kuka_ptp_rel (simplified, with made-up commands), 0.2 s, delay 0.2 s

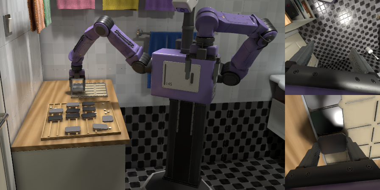R joints 152 32 -87 104 52 -57 -132, 94 -677 35, 1 0 -100, -55 83 0, 69. L joints 152 28 49 84 1 -117 77, 485 172 318, 0 0 -100, 0 100 0, 94. Torso joints 652. Base. Camera 1521 363 597, -87 -36 -33, -39 92 3

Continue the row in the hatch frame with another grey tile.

R: PTP_REL {A1 -0.61, A2 0.31, A3 0.70, A4 0.10, A5 -0.17, A6 1.00, A7 -0.05}
R: GRIP(61.1)
